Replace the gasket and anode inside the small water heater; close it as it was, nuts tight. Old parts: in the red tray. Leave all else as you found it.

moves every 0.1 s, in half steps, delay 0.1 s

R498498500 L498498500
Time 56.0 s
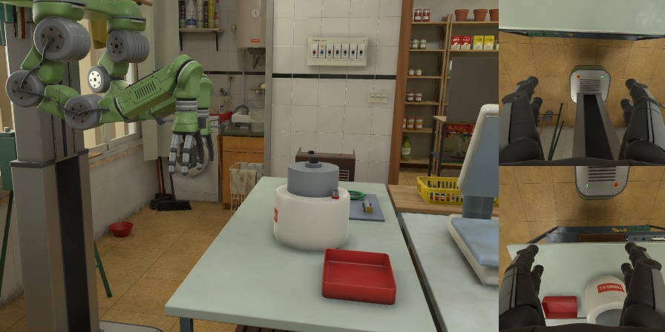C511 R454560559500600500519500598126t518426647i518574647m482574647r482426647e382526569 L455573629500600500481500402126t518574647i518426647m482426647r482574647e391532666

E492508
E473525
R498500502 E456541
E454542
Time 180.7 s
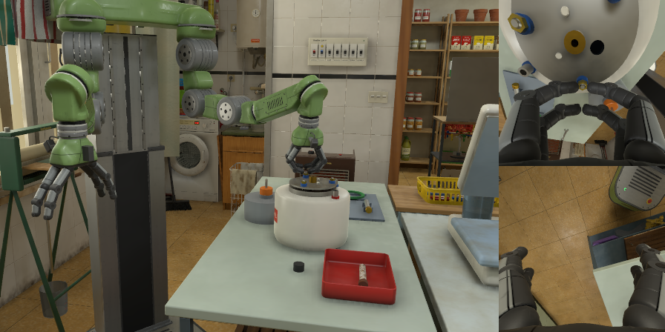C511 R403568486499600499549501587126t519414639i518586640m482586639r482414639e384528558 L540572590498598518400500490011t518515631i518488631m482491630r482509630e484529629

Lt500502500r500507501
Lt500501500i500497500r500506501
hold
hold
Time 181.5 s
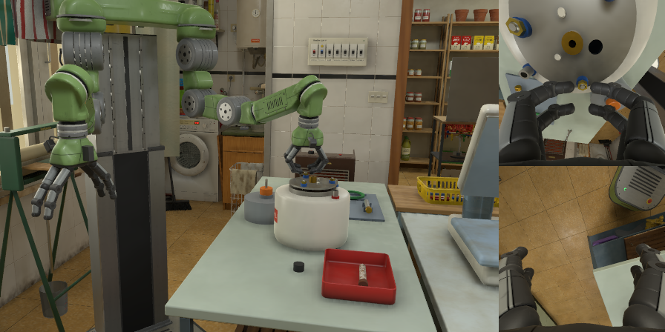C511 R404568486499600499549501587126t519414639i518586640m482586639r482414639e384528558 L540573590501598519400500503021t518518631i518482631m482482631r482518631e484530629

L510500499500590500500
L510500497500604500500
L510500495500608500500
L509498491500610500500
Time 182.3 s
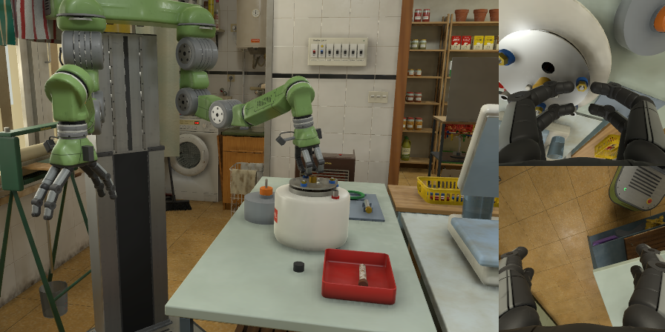C511 R403568486499600499549501587126t519414639i518586640m482586639r482414639e384528557 L544573586519598500500500600021t518518631i518482631m482482631r482518631e477533636

L497498488500610500500
L493500491500610500500
L491498491500610500500
L487498493500610500500
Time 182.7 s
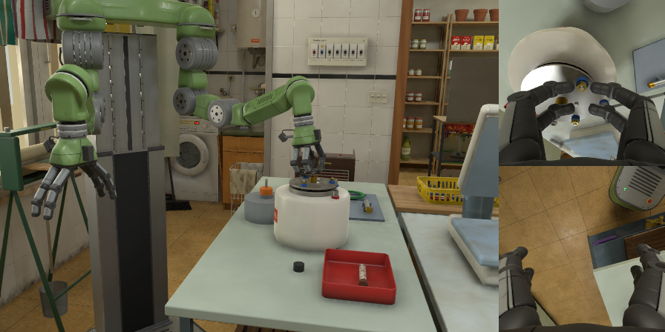C511 R403568486499600499549501587126t519414639i518586640m482586639r482414639e384528557 L543573583513598487573500568021t518518631i518482631m482482631r482518631e476532638

L487498495500610500500
L484500498500610500500
L484500500500610500500
L484498504500612500500
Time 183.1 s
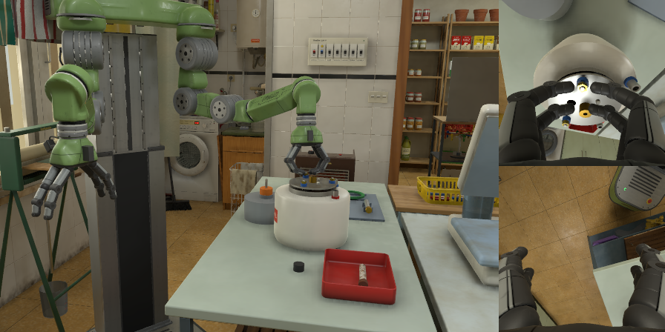C511 R404568486499600499549501587126t519414639i518586640m482586639r482414639e384528557 L539573582499598481600500494021t518518631i518482631m482482631r482518631e479527638

L487498507500610500500e523478488
L487498509500610500500
L487498511500610500500
L489498513500610500500e520476482
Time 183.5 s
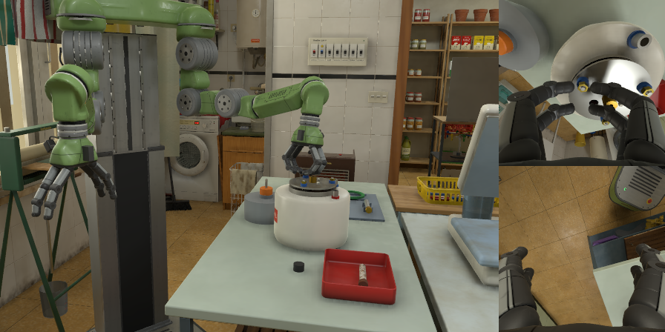C511 R404568486499600499549501587126t519414639i518586640m482586639r482414639e384528557 L536573583486598488564500423021t518518631i518482631m482482631r482518631e483521636

L491498515500612500500e518484480
L496498517500610500500
L500498516500610500500e512486481
L499500514500600500500e506500483
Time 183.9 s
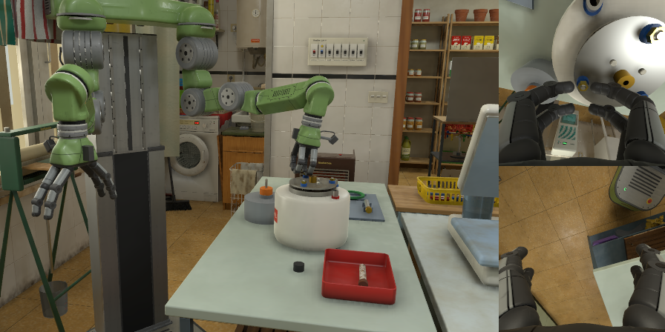C511 R404568486499600499549501587126t519414639i518586640m482586639r482414639e384528558 L535573586481598501499500400021t518518631i518482631m482482631r482518631e485517633

L501498512500582500500e503500488
L501496508500554500500e501496492
L499500506500524500500
hold
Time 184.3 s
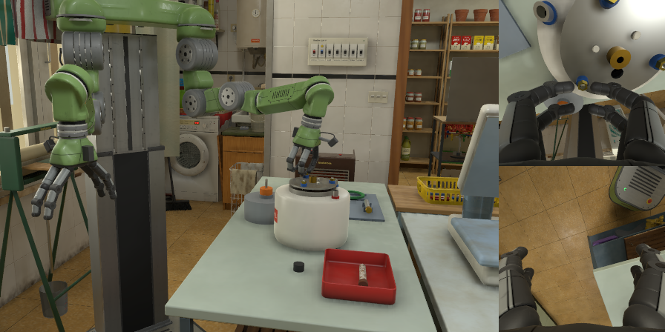C511 R403568486499600499549501587126t519414639i518586640m482586639r482414639e384528557 L536573588484598510449500414021t518518631i518482631m482482631r482518631e486517631

hold
Lt500498500i500501500m500501500r500499500
Lt500494500i500505500m500505500r500495500
hold
Li500505500m500505500r500495500
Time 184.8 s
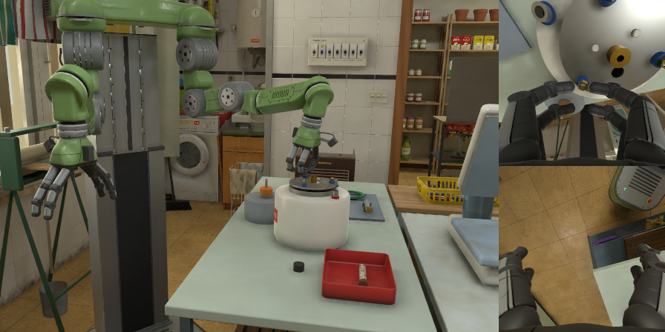C511 R404568486499600499549501587126t519414639i518586640m482586639r482414639e384528557 L536573589484598510449500414015t518515631i518484631m482484631r482516631e486517631

Lt500502500i500505500m500505500r500495500
Li500505500m500505500r500495500
Li500500499m500505500r500495500
Lm500505500r500495500
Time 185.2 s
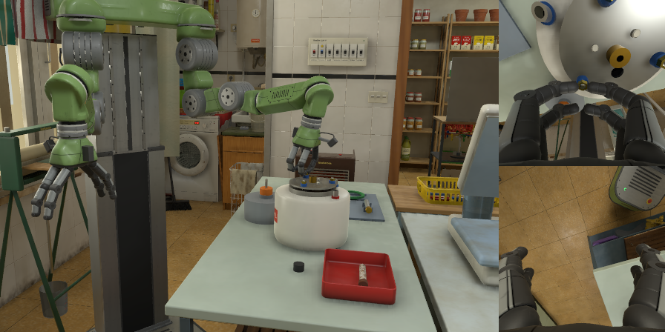C511 R403568486499600499549501587126t519414639i518586640m482586639r482414639e384528557 L536573589484598510449500414011t518515631i518488631m482489631r482511631e486517631

Li500499499m500505500r500495500
Lt500496499i500505498m500502498r500497498
Lt500494498i500509497m500505496r500495496
Li500509497m500505496r500495496
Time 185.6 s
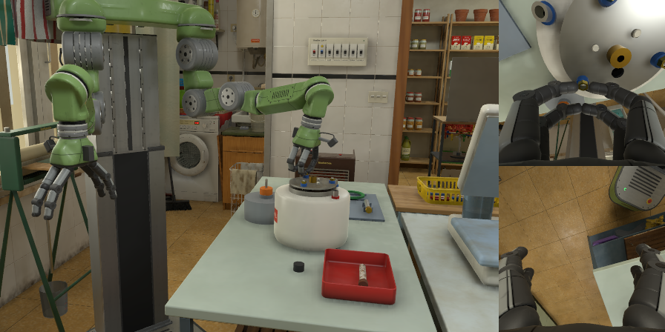C511 R404568486499600499549501587126t519414639i518586640m482586639r482414639e384528557 L536573589484598510449500414010t518514631i518488630m482493631r482507631e486517631

Lt500495498i500509497m500506497r500495497
L498500498500486500500
L498500496500464500500
L495500492500436500500
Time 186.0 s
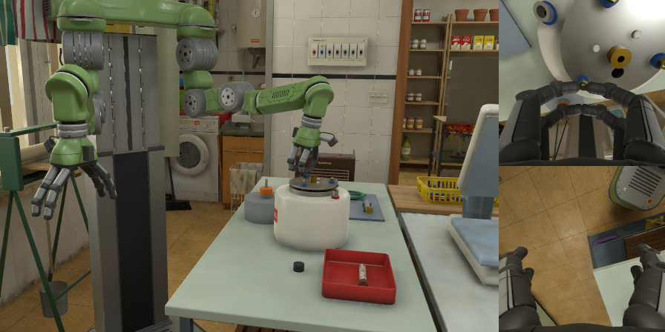C511 R403568486499600499549501587126t519414639i518586640m482586639r482414639e384528557 L536573588483598509456500410008t518513631i518489631m482494630r482506630e486518631

L497500488500410500500e501526510
L499500488498394500500
L501500488498390500500
L505500487500390502500
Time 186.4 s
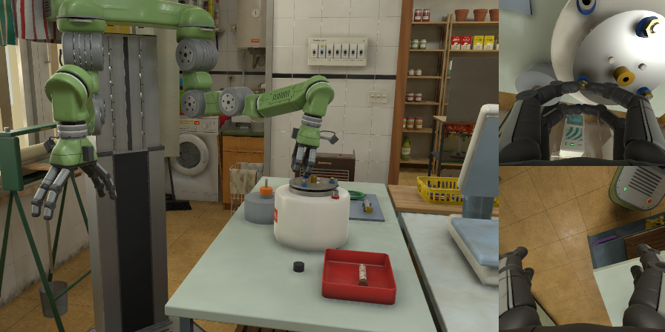C511 R403568486499600499549501587126t519414639i518586640m482586639r482414639e384528557 L535573585482598496521500402007t518513631i518489631m482494630r482506630e485526634

L507500489500390502500
L511500491500388500500
L511500493500388500500
L514500497500390500500
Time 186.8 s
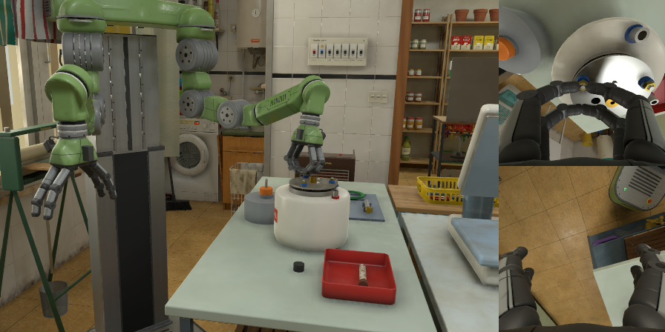C511 R403568486499600499549501587126t519414639i518586640m482586639r482414639e384528557 L537572582490598484586500449007t518513631i518489631m482494630r482506630e484537635

L514500501500390500500t500496498i500509495
L515500505500390500500
L515500507498390500500e488522499
L513502511498390500500
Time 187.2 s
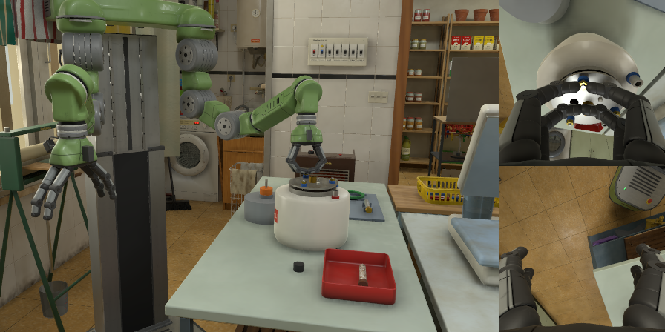C511 R403568486499600499549501587126t519414639i518586640m482586639r482414639e384528557 L541572582505598482596500527007t518513631i518489631m482494630r482506630e481544636

L513500513500390500500
L512502515500388500500
L508502517500388500500
L506500517500390500500
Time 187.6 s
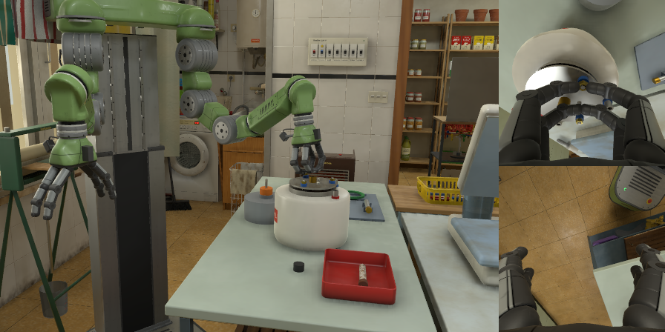C511 R403568486499600499549501587126t519414639i518586640m482586639r482414639e384529557 L544572584517598491546500589007t518513631i518489631m482494630r482506630e481546634

L502502520500390500500e505488485
L498502520500390500500
L496500519500390500500
L492502517500390500500
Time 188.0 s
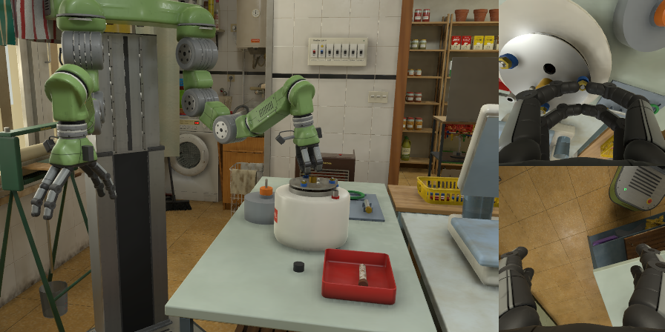C511 R403568486499600499549501587126t519414639i518586640m482586639r482414639e384528558 L544572587518598506467500595007t518512630i518489632m482494630r482506630e481544631

L490502517500390500500t500498499i500510494
L487500513500390502500
L485500512500390502500
L485500510500402500500
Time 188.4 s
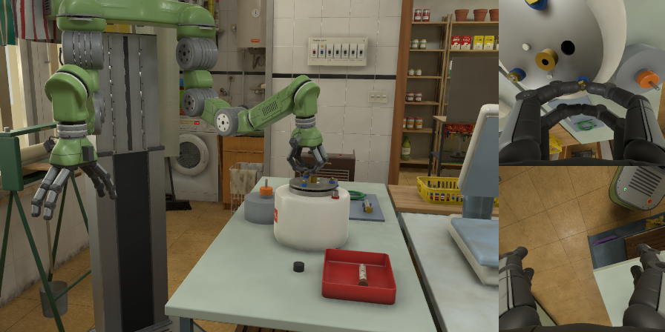C511 R403568486499600499549501587126t519414639i518586640m482586639r482414639e384528557 L542572590508598517409500541008t518513630i518489631m482494630r482506630e483534629

L487500507500420500500
L488500505500446500500
hold
hold
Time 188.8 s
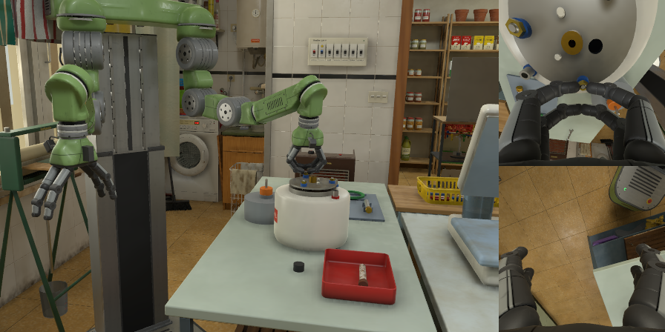C511 R404568486499600499549501587126t519414639i518586640m482586639r482414639e384528558 L540572590499598519400501491008t518513630i518489631m482494630r482506630e484529629

L498498502500500500500
hold
hold
hold
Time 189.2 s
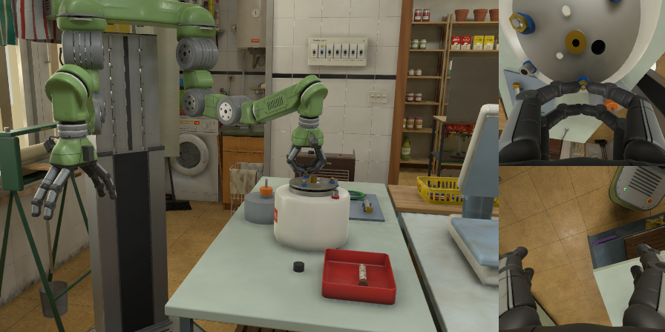C511 R404568486499600499549501587126t519414639i518586640m482586639r482414639e384528558 L540572590499598519400501490007t518513631i518490631m482494630r482506630e484529629

hold
L498498502500500500500
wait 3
Lt500498499i500506496m500502498r500498498
Lt500499500i500502499m500500499r500500499
Lt500501500i500499500m500498500r500502500
Lt500502500i500498500m500497500r500503500
Lt500503500i500497500m500497500r500503500
Lt500503500i500497500m500497500r500503500
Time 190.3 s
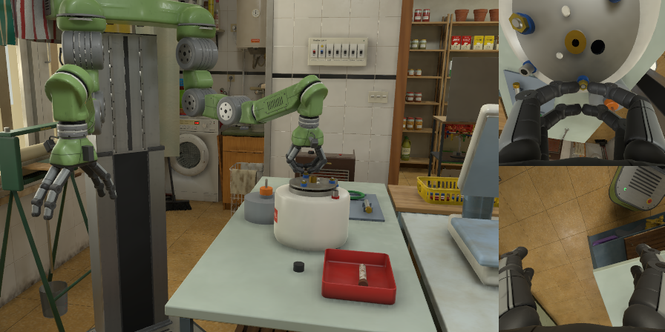C511 R403568486499600499549501587126t519414639i518586640m482586639r482414639e384528557 L540572590499598519400501490011t518515631i518488631m482491630r482509630e484529629

Lt500506500i500493500m500491501r500509501
Lt500503500m500491501
Lt500501500i500496500m500493501
hold
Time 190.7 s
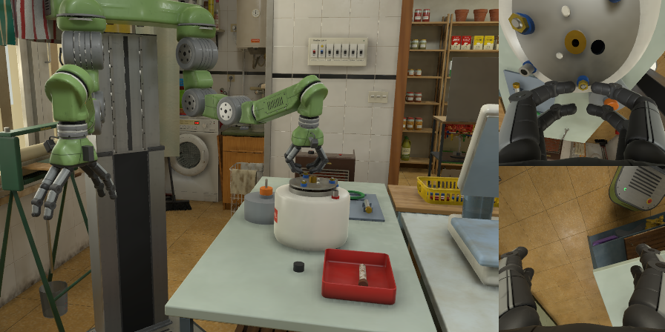C511 R404568486499600499549501587126t519414639i518586640m482586639r482414639e384528557 L540572590499598519400501490021t518519631i518482631m482483631r482517631e484529629

L500500502500508500500
L500500504500528502500
L502502504500552502500e492500505
L506500501500580500500
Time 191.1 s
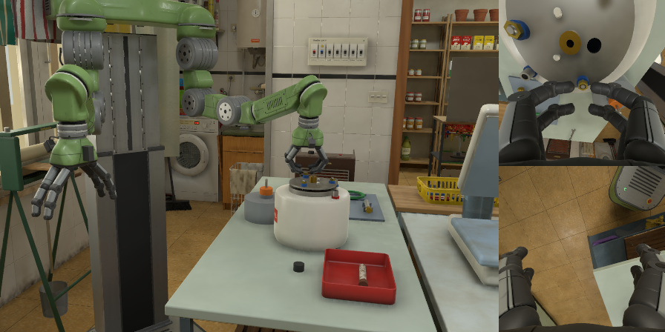C511 R404568486499600499549501587126t519414639i518586640m482586639r482414639e384528557 L540572591502598519401500511021t518519631i518482631m482482631r482518631e483529629

Re502502498 L512498497500602498500e481504512
L512500495500610500500
L509498491500608500500
L507498491500608500500
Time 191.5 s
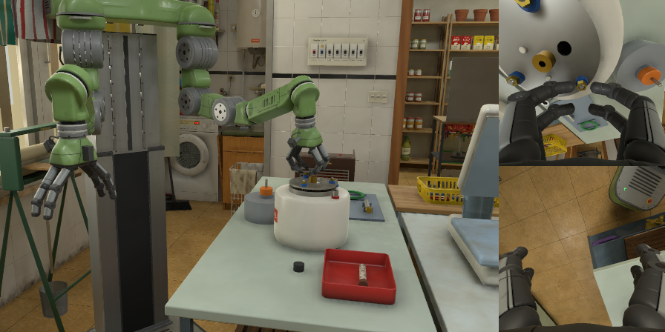C511 R403568486499600499549501587126t519414639i518586640m482586639r482414639e384528557 L543572589515598512437500577021t518518631i518482631m482482631r482518631e479530632

L507498489500610500500
L503500488500610500500
L499500488500610500500
L497498488500610500500
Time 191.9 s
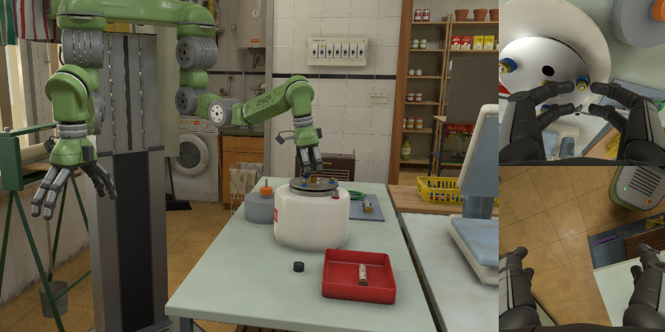C511 R403568486499600499549501587126t519414639i518586640m482586639r482414639e384528557 L544572585519598498513500599021t518518631i518482631m482482631r482518631e476532636

L495498488500610500500
L491500491500610500500
L489500491500610500500
L487498493500610500500
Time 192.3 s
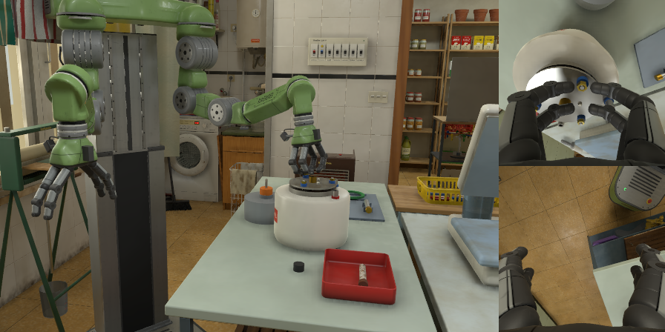C511 R403568486499600499549501587126t519414639i518586640m482586639r482414639e384528557 L543572583513598486575499567021t518518631i518482631m482482631r482518631e476531638

L486498497500610500500
L484498502500608500500
L484498504500608500500e519482492
L484498506500610500500
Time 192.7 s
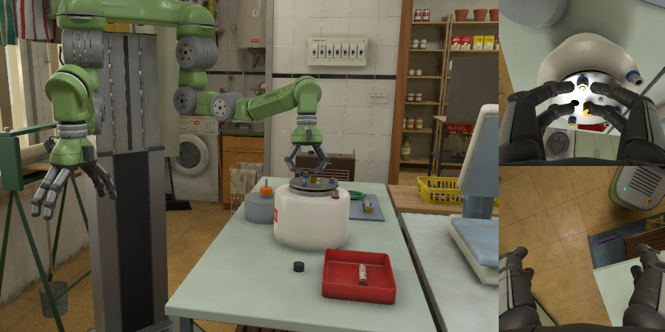C511 R403568486499600499549501587126t519414639i518586640m482586639r482414639e384528557 L539572582497598482598500482021t518518631i518482631m482482631r482518631e480526638

L487500507500612500500
L487500509500610500500
L489498513500610500500e520478482
Re502502498 L491498515500612500500e520486480
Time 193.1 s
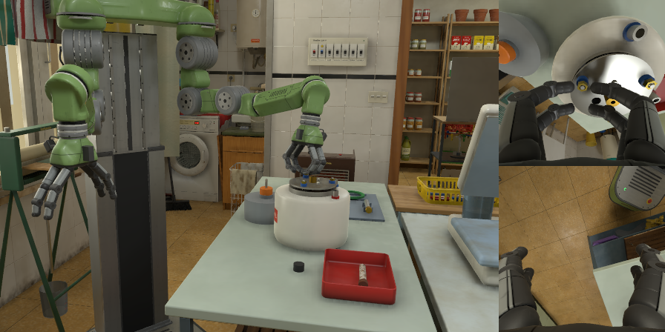C511 R404568486499600499549501587126t519414639i518586640m482586639r482414639e384528557 L536573584484598490554500416021t518518631i518482631m482482631r482518631e484520635

Re502504498 L493498515500610500500e516486480
Re502504496 L498498516500610500500e512484481
Re502504496 L498500516500606500500e508488483
L499498514500590500500e505494485
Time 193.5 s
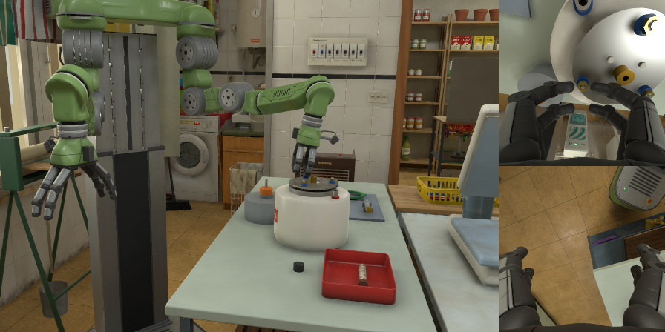C511 R404568486499600499549501587126t519414639i518586640m482586639r482414639e384529557 L535572587481598502487500401021t518518631i518482631m482482631r482518631e486518633

L501498510500566500500
L501498506500534500500
L500498504500512500500
hold
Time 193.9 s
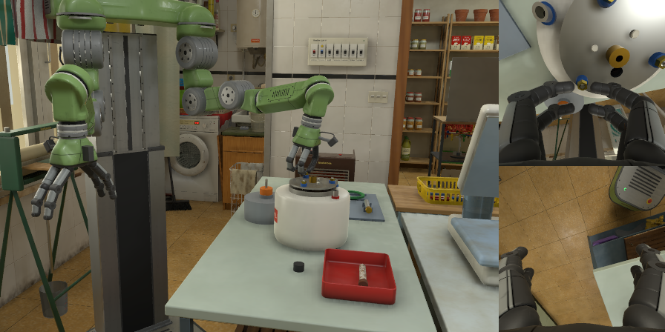C511 R403568486499600499549501587126t519414639i518586640m482586639r482414639e384529557 L536572588484598510449500414021t518518631i518482631m482482631r482518631e486516631

hold
Lt500495500i500504500m500504500r500496500
Lt500494500i500505500m500505500r500495500
Lt500494500i500505500m500505500r500495500
Lt500496500i500506500m500505500r500495500
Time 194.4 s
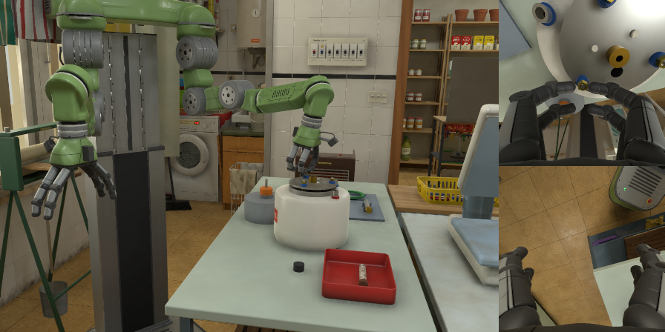C511 R404568486499600499549501587126t519414639i518586640m482586639r482414639e384529557 L536572588483598510449500414014t518515631i518485631m482485631r482515631e486516631

Lt500502500i500505500m500505500r500495500
Li500501500m500505500r500495500
Li500500499m500505500r500495500
Lm500505500r500495500
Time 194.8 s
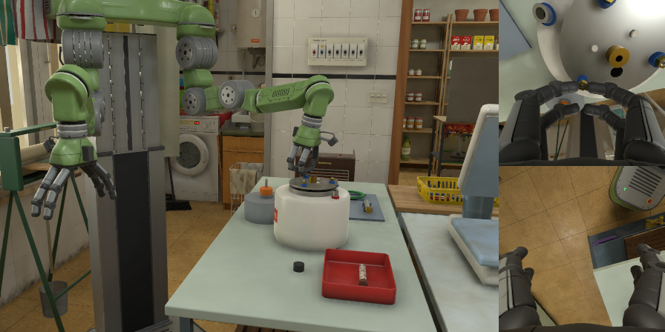C511 R403568486499600499549501587126t519414639i518586640m482586639r482414639e384529557 L536572589484598510449500414011t518515631i518488632m482491631r482509631e486516631

Lt500498499i500504498m500502499r500499499
Lt500495498i500507497m500503497r500497497
Lm500504496r500496496
hold
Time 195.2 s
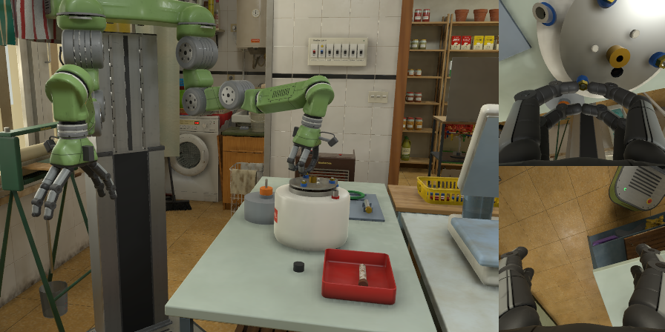C511 R404568486499600499549501587126t519414639i518586640m482586639r482414639e384529557 L536572589484598510449500414008t518513630i518489631m482494630r482507630e486516631

L498500500500494500500t500496498i500507497m500504498r500496498
L496500498500474500500
L495500494500448500500
Re500494498 L495500490500418500500
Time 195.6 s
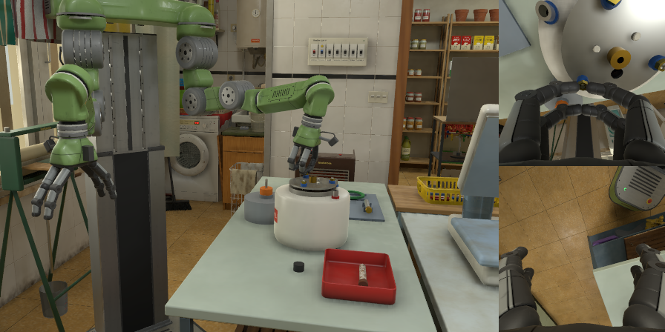C511 R404568486499600499549501587126t519414639i518586640m482586639r482414639e384529557 L536572588483598508456500410008t518513630i518489631m482494629r482506629e486517631

L497500488500398500500i500508497m500504498r500495498e499530510
L501500488500392500500i500508496
L503500488500390500500
L507500489500390500500
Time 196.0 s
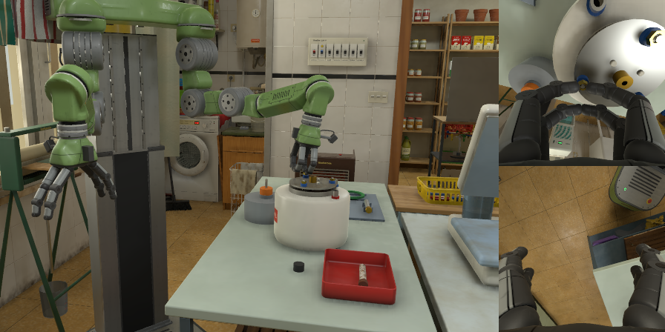C511 R403568486499600499549501587126t519414639i518586640m482586639r482414639e384529557 L535572585482598494533500405008t518513630i518489631m482494629r482506629e485526634

L509500491498390500500
L511500493498390500500
L514500495500390500500
L514500499500388500500
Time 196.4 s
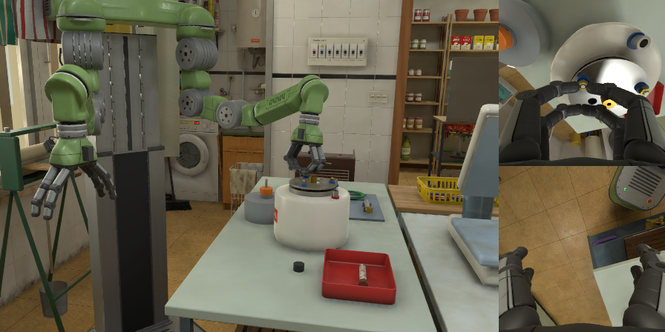C511 R403568486499600499549501587126t519414639i518586640m482586639r482414639e384529557 L538572582492598483591500459008t518513630i518489631m482494629r482506629e483537636

L514500503500390500500
L515500505500390500500
L515500509500390500500
L513500511498390500500
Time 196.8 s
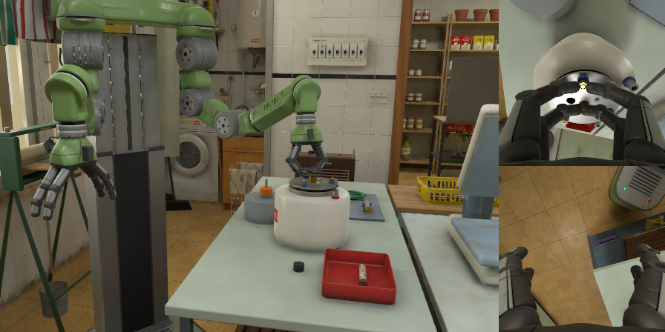C511 R403568486499600499549501587126t519414639i518586640m482586639r482414639e384529557 L541572582506598482596500529008t518513630i518489631m482494629r482506629e481542636

L512500515498390500500
L508500517500390500500
L506500517500388500500
L502500518500390500500
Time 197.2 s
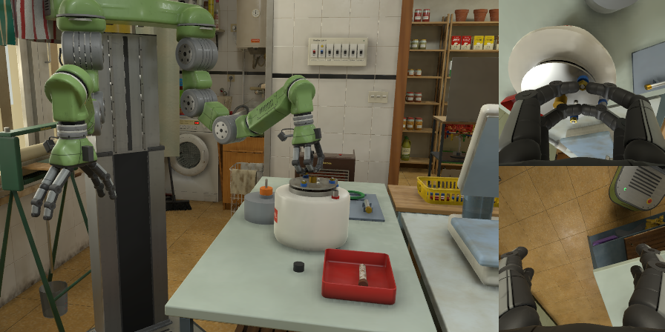C511 R403568486499600499549501587126t519414639i518586640m482586639r482414639e384529557 L544572584518598493536500593008t518512630i518489631m482494629r482506629e480546633

L500500518500390500500
L496500519500390500500
L494500519500390500500
L492500517500390500500
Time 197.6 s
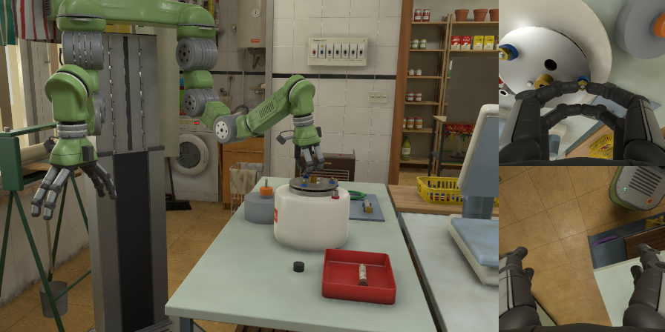C511 R403568486499600499549501587126t519414639i518586640m482586639r482414639e384529557 L544572588518598508456500590008t518512630i518489631m482494629r482506629e482543630

L488500515500390500500
L485500512498390500500
L485500510498396500500t500498500i500509495
L487500507500412500500
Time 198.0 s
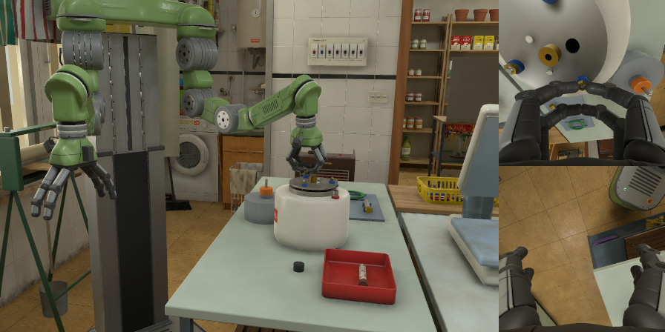C511 R403568486499600499549501587126t519414639i518586640m482586639r482414639e384529557 L542572590508598517408500539008t518512630i518489631m482494629r482506629e483535629

Re502502498 L488500505500434502500e508464499
L492500505500466502500
L496500504500490500500
hold
